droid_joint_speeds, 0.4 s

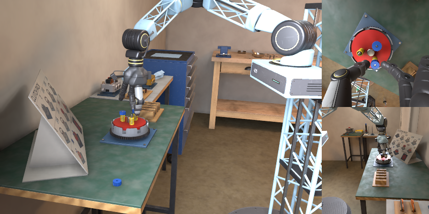R joints 48 67 68 110 105 -63 -53, 681 -12 967, 1 0 -100, 29 -96 0, 29, tips 0 -27 175, 30 122 159, 0 25 178, -30 123 159. Torso joints 630. Base. Camera 664 1191 1353, -7 -95 -30, -100 6 3

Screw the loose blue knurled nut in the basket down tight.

[0.04, 0.12, 0.11, -0.01, -0.09, -0.14, -1.57, 0.81, 0.000, 0.000, 0.000, 0.000, 0.000, 0.000, 0.000, 0.000, 0.000, 0.000, 0.000, 0.000, 0.000, 0.000, 0.000, 0.000]
